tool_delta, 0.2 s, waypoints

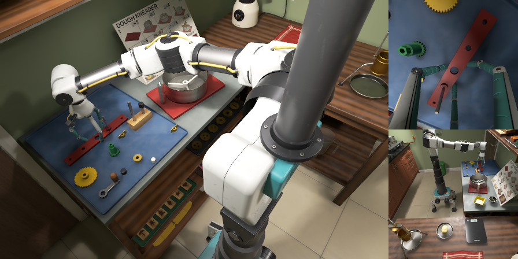R -428 818 642, 3 100 -3, -77 4 63, 62, tips 0 -22 202, 37 26 200, -37 26 199. Base. Camera 1677, -4 78 63, 100 5 0

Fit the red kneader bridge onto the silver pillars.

R484503471499500501485t500511497i500494500m500494500 B500500500
